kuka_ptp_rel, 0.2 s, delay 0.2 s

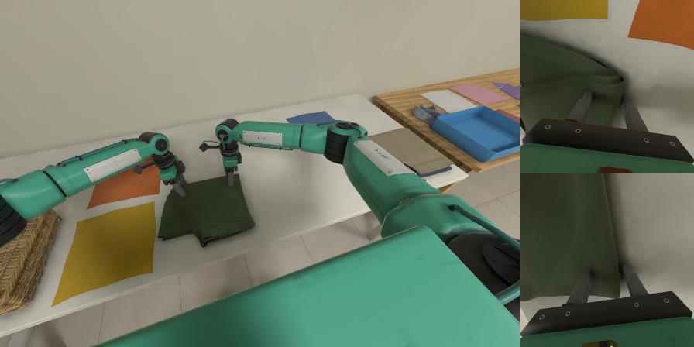R joints 72 20 -87 74 -91 82 -34, 624 -53 21, -20 15 -97, 98 -5 -21, 55. L joints 76 28 -95 75 95 -79 -48, 634 132 20, -20 -13 -97, 98 -9 -19, 54. Torso joints 641. Base. Head -18 50. Camera 129 -23 627, 61 -20 -77, -31 -95 0

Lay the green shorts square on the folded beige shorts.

R: PTP_REL {A1 -0.11, A2 0.13, A3 -0.09, A4 0.50, A5 -0.15, A6 -0.14, A7 0.37}
R: GRIP(47.9)
L: PTP_REL {A1 -0.02, A2 0.29, A3 -0.03, A4 0.67, A5 -0.20, A6 0.10, A7 0.44}
L: GRIP(48.1)
